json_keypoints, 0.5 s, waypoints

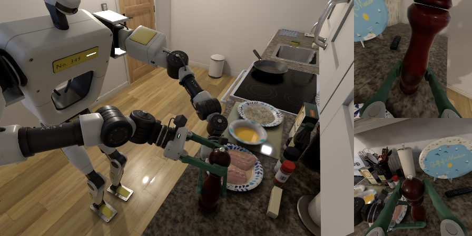R 818 -82 274, 90 30 -31, 32 -95 0, 58. L 815 -86 106, 32 -85 -42, -93 -35 1, 63. Camera 876 -450 703, -38 68 -63, 86 51 3
{"right": {"points": [710.0, -118.7, 310.9, 805.8, -45.3, 274.0, 830.6, -119.5, 273.8]}, "left": {"points": [777.2, 15.5, 156.8, 776.6, -101.2, 106.8, 854.1, -71.7, 106.0]}}

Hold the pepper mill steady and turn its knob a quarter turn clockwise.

{"right": {"points": [706.0, -75.4, 311.3, 822.4, -49.6, 274.3, 817.1, -118.4, 274.1]}, "left": {"points": [776.3, 14.7, 157.0, 781.2, -99.9, 106.1, 849.3, -73.6, 105.9]}}
